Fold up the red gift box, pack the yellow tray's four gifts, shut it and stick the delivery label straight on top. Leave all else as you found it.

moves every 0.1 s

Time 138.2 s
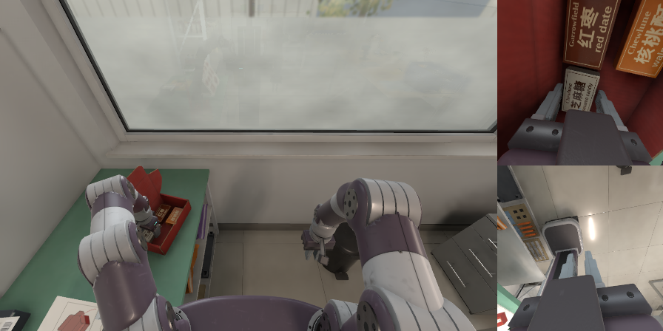C544 R555682325498599488600502500020e551564298 L384708363484599504595516474064e412594326

hold
hold
L501499500
hold
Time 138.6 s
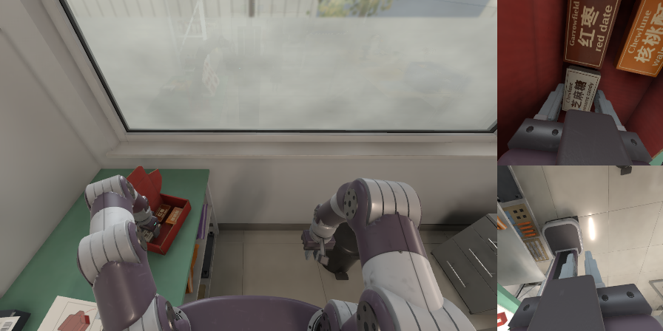C544 R555682325498599488600502500020e551564298 L384708363484599504595516474059e412594326

hold
hold
L502480498
L504460495499499498500
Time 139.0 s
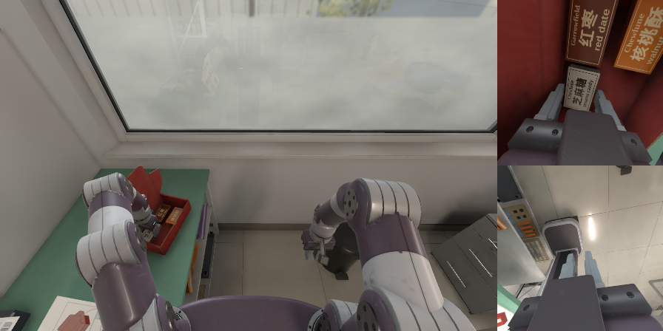C544 R555682324498599488600502500020e551564298 L384703362484599504595516474059e413592326

L509449485498499491500
L513447475497497486503
L510446469500490489500
L504446466502484495500
